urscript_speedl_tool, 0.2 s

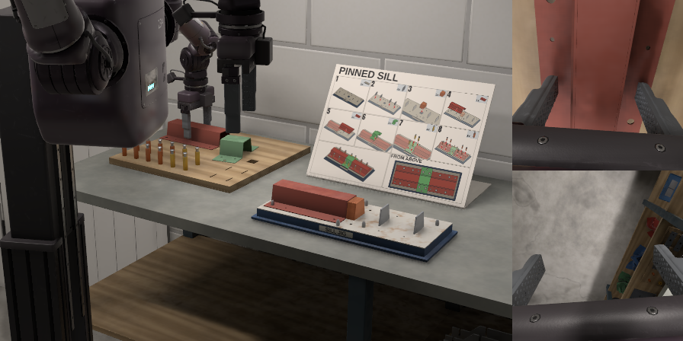R -24 345 1227, 0 100 0, 18 0 98, 110. L -171 703 2327, 1 100 0, 58 -1 81, 78. Base. Camera 746, 0 33 94, 100 1 0

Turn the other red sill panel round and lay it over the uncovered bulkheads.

speedl(in_tool([0.001, -0.002, 0.000, 0.00, 0.00, 0.00]), a=5) # right
rq_move(0) # right
speedl(in_tool([0.000, -0.004, 0.005, 0.00, 0.00, 0.00]), a=5) # left
rq_move(75) # left
set_base([0.000, 0.000, 0.00])
